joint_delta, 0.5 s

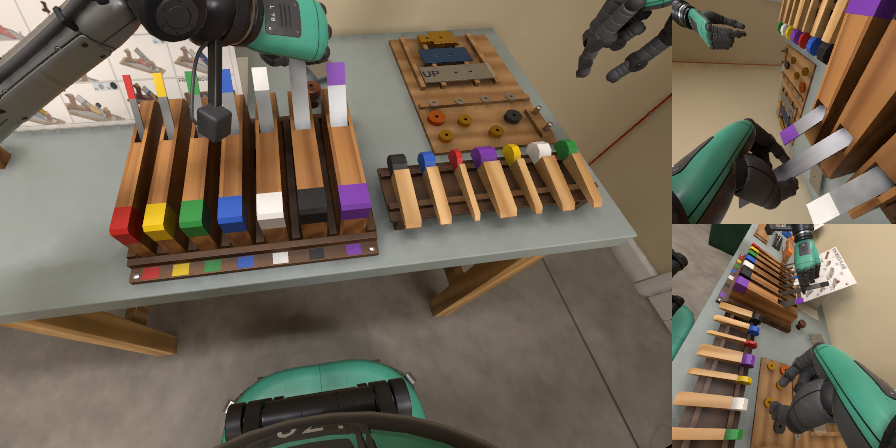R joints 58 80 -26 91 115 -91 -58, 471 -401 970, 1 -1 -100, 34 94 0, 11, tips 15 28 124, 15 65 126, 6 43 74, -10 40 66, -22 39 59. L joints 75 33 -59 112 51 -60 -35, 573 -20 941, 72 1 -70, 0 100 1, 10, tips 15 -29 124, 15 -63 126, 7 -44 67, -10 -42 59, -21 -41 54. Torso joints 172. Base. Camera 167 -11 1195, 48 -9 -88, -14 -99 3

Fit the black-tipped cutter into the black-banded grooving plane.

R500500500500500500500501t500500500i500500500m500500500r500500500l500500500 L493506499512493501506490t500493498i501507498m500500500r500501501l500500500
